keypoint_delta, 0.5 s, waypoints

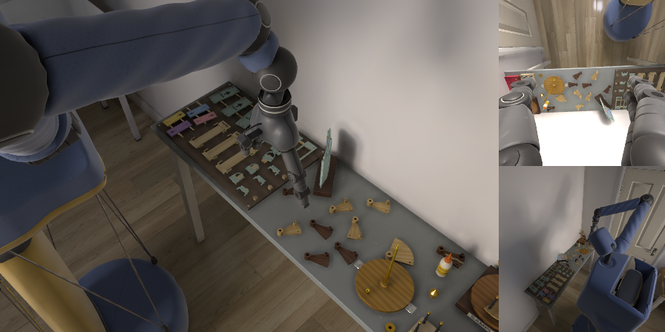R 14 751 645, 0 100 1, -57 -1 82, 152, tips 0 -92 177, 15 90 178, -15 90 178. Base. Camera 2033, -4 75 66, 100 5 0

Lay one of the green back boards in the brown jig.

R496553514504533607457437547 B500500500
